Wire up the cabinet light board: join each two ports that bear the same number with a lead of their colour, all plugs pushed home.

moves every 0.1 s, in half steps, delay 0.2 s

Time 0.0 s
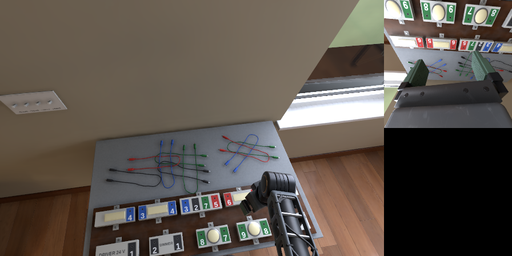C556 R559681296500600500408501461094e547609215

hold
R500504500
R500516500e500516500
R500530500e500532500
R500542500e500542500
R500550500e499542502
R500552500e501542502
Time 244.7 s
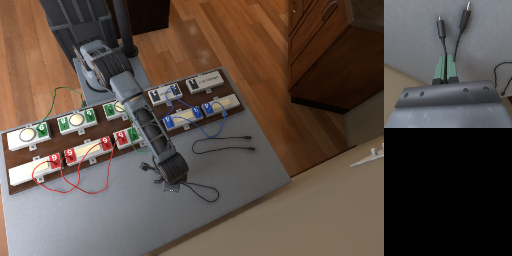C565 R503705285503600496503504600003e456637354

R495510494499430504500
R495532496501432504500
R495546496505434506500
R492546491505444506500
R489542488503456503500
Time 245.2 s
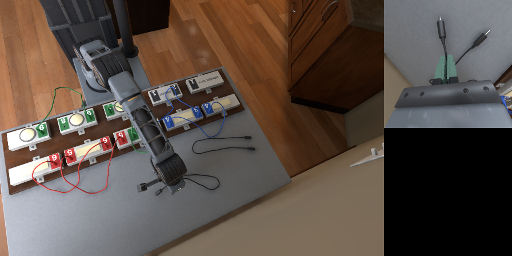C565 R502706284503600497441504580003e455636354

R488532486502474501500
R489524486500488500500
R494516492
R498510499500500500523
hold
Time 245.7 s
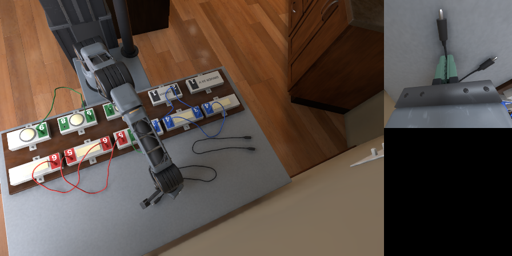C565 R500716281501600500420501560003e456643350

hold
hold
hold
hold
hold
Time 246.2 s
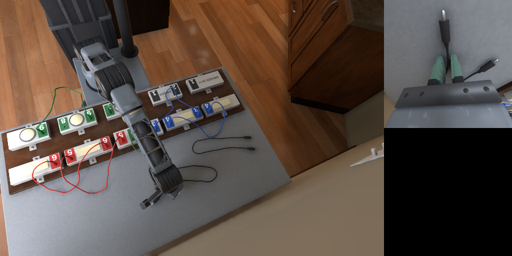C565 R500717281501600500420501560019e456644349

hold
R500498500
R500492500
R500482500499500504536
R499464502489500516500
R501448504479502529500
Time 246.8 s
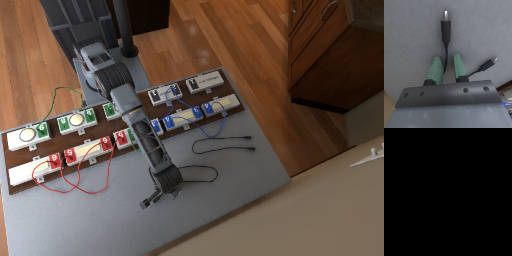C565 R500715281500600500420500560026e456643349

R505434510465502540500
R509430513455502547500
R511426518446502549500
R515430521441500545500
R521438527438496540500
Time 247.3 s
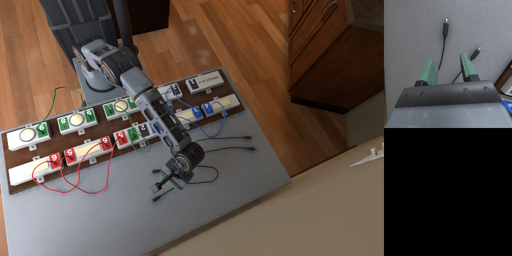C565 R501699283468590471423493563054e461637358

R527450529442492535500
R524470526454490528500
R518488518470490518500
R508498509484494510500
hold
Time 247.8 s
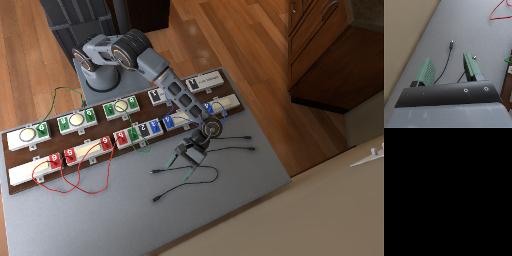C565 R507686290448551432421500561062e468632371

hold
hold
R492510491502506501460
R482520482502510501500
R472536469501516502500
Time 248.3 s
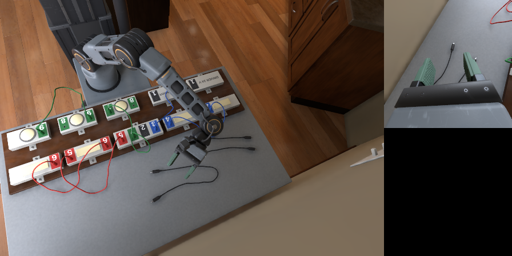C565 R507686291447547429420500560062e469632372

R462546459501524502500
R459556454501526502500
R457556456500526500500
R458554458498526499500
R462550459498522499500
